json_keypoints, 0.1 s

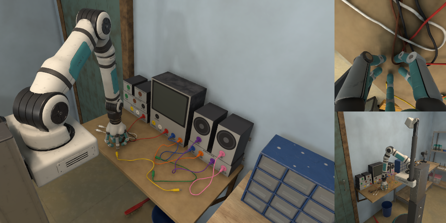R 417 170 18, 0 0 -100, 7 -100 0, 43, tips 0 -29 147, 28 -9 146, 17 24 146, -18 24 147, -28 -9 146. Base. Camera -96 -623 853, 63 55 -55, 69 -72 7
{"arm": {"points": [416.6, 170.7, 138.5, 414.6, 201.5, 18.4, 418.7, 138.9, 18.6], "thumb": [0.0, -28.9, 146.7], "index": [27.6, -9.2, 146.3], "middle": [17.2, 23.9, 146.4], "ring": [-17.5, 23.9, 146.7], "little": [-27.7, -9.3, 146.5]}, "base": [0.0, 0.0, 0.000]}

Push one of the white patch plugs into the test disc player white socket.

{"arm": {"points": [415.6, 169.7, 136.5, 413.7, 198.2, 16.4, 417.5, 140.2, 16.7], "thumb": [0.0, -26.9, 145.7], "index": [25.6, -8.2, 145.3], "middle": [16.2, 21.9, 145.4], "ring": [-15.5, 20.9, 145.8], "little": [-24.7, -8.3, 145.5]}, "base": [0.2, 0.0, 0.000]}
